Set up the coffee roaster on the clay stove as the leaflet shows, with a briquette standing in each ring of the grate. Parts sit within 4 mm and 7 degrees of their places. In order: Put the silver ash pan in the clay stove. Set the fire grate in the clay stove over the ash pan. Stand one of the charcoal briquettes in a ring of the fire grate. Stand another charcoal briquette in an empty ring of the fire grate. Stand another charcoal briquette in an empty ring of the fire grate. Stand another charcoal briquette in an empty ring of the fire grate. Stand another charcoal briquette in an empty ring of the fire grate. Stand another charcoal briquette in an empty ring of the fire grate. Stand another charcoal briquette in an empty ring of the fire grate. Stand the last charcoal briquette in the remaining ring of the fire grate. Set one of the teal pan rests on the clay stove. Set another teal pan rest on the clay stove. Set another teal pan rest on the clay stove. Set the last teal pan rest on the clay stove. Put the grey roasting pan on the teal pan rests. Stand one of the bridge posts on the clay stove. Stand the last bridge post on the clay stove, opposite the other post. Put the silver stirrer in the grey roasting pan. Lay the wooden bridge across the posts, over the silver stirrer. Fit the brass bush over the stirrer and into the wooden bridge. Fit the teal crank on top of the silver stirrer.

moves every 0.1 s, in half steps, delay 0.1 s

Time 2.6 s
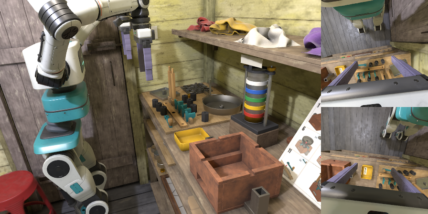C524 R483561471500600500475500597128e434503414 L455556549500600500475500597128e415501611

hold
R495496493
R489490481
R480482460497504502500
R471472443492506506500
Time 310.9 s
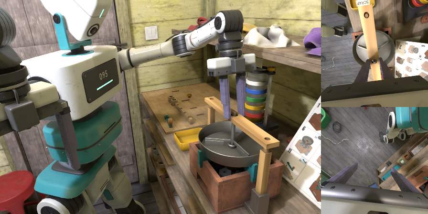C524 R443569329500600500561500579128e373527317 L551579404505598479596500527036e522537485

L499510498e499496503
L500510500e501500502
L500510500e501502502
L500510500e501504502
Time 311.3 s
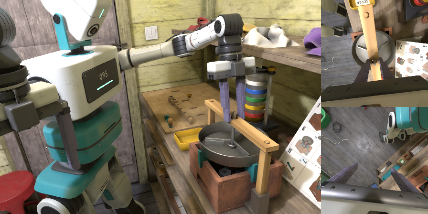C524 R443569329500600500561500579128e373527317 L551582404505598479596500527036e522537485

L500510500
L500510500
L500508500
hold
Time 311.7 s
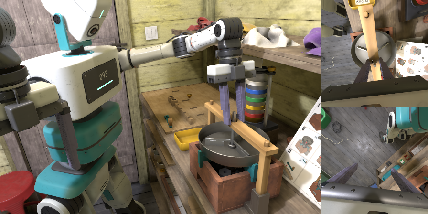C524 R443569329500600500561500579128e373527317 L551584404505598479596500527036e522538486

hold
L500504500500500500510
L500504500500500500505
hold
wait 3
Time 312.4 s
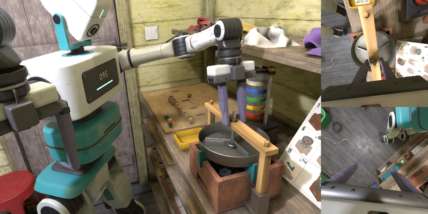C524 R443569329500600500561500579128e373527317 L551584404505598480596500527046e522539486

L500490500
L500472500
L500462507498500501510
L496466519498498501500
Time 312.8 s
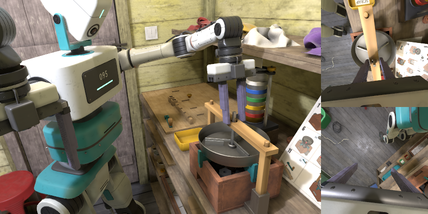C524 R443569329500600500561500579128e373527317 L551582404505598479596500527041e522537485

L495474542500494500500
L493478568502492499500
L489482590500488500500
L483486603500486500500e495500600
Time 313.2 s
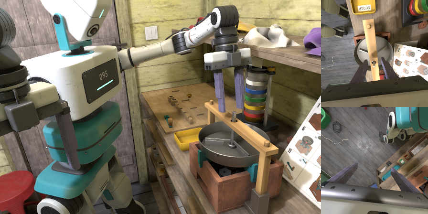C524 R443569329500600500561500579128e373527317 L550575413506598479595500530051e523535494

L481492610501484502500e488500603
L481496610501482502500
L478502610501480502500
L478506610501480502500
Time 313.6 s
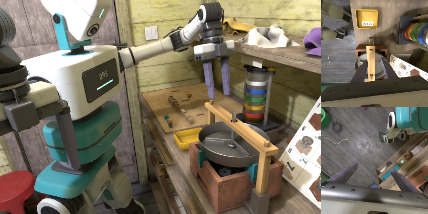C524 R443569329500600500561500579128e373527317 L546573436509597480591500542051e520536516

L478508610501480502500
L478512610501478502500
L477516608501478502500
L477520608499476503500e434516588
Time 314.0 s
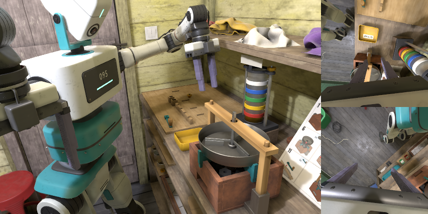C524 R443569329500600500561500579128e373527317 L540575463513597482582500557051e508542542

L477524608499474503500e425514585
L476526606501474502500
L477530605501474502500
L479534604501474502500
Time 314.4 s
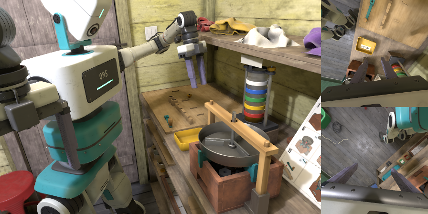C524 R443569329500600500561500579128e373527317 L535581486516597484569501572051e490546560

L479536604501472502500
L482538604501470502500
L483540603501470502500
L485544602501470502500
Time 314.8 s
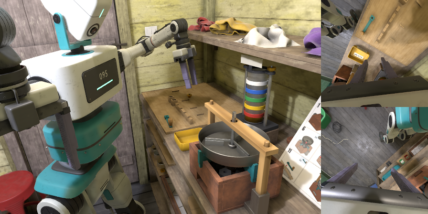C524 R443569329500600500561500579128e373527317 L531589509518598487552502585051e468549570

L489544602501470502500
L492546602501470502500e420508514
L495546603501470502500e431508508
L498546603500470500500e440504505
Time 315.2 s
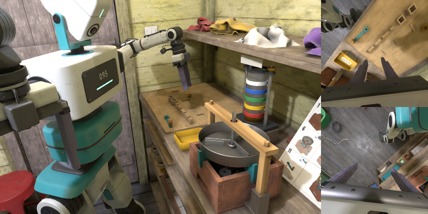C524 R443569329500600500561500579128e373527317 L529599531519598491531502595051e450551573

L502546603500472500500e451498502
L505546603503472501500e467498501
L509544603503472501500e481500501
L512544603503472501500e488500501
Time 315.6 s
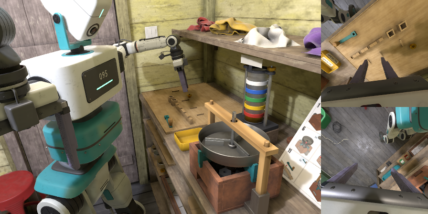C524 R443569329500600500561500579128e373527317 L529608551520598495513502599051e443551574

L515542604503474501500
L518538604502474499500
L524536602502476499500
L525534601502478499500e533504502
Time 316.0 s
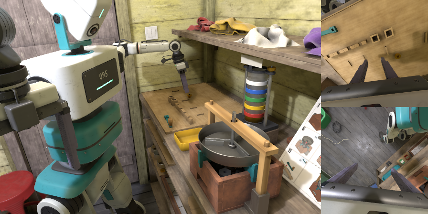C524 R443569329500600500561500579128e373527317 L532617574520598500493502600051e443550574

L525532594503480501500e540506502
L527526583503484498500e542504501
L524520564503488498500e535502498
L517514542502492499500e525502498
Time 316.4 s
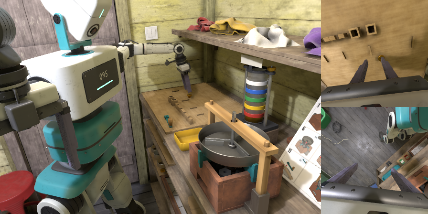C524 R443569329500600500561500579128e373527317 L538624596520598504477501597051e453551573

L511510524502496499500
L505506511
L502504503
hold
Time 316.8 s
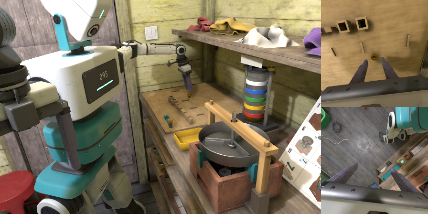C524 R443569329500600500561500579128e373527317 L539626601520598505474501597051e455551573

hold
L500500500500498500500
hold
L500500500500500500500
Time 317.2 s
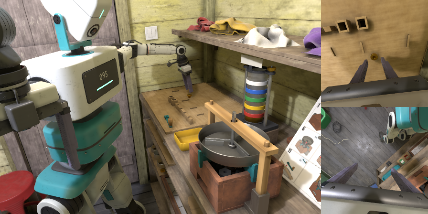C524 R443569329500600500561500579128e373527317 L540627601520598505474500597051e455551573

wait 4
L502500499
hold
hold
hold
L500512500
L502524499
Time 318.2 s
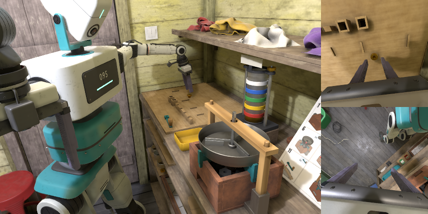C524 R443569329500600500561500579128e373527317 L540628601520598505474500597051e456551573

L502530499
L500528500
L498520501
L500512500
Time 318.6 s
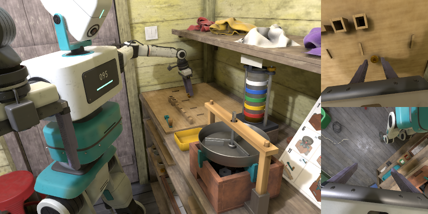C524 R443569329500600500561500579128e373527317 L540633601520598505474500597051e457551573

L499506498
L500504500501500502500
hold
hold
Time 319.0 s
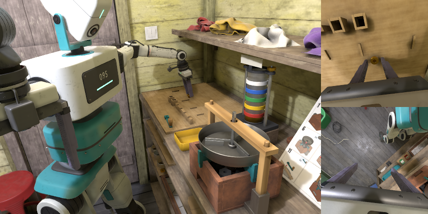C524 R443569329500600500561500579128e373527317 L540634601520598506474500597051e458551573

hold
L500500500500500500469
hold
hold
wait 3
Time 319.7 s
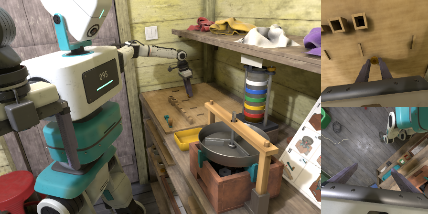C524 R443569329500600500561500579128e373527317 L540634601519598506474500597029e458551573

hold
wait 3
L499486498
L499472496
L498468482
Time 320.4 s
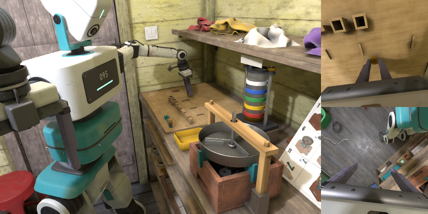C524 R443569329500600500561500579128e373527317 L540632600520598505474500597029e457551573

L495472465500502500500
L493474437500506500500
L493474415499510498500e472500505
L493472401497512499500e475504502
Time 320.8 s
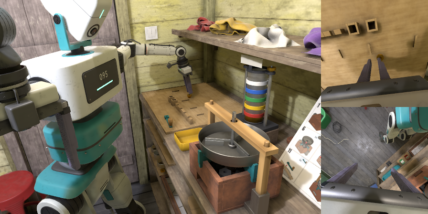C524 R443569329500600500561500579128e373527317 L539626590520598505477499597020e453550573

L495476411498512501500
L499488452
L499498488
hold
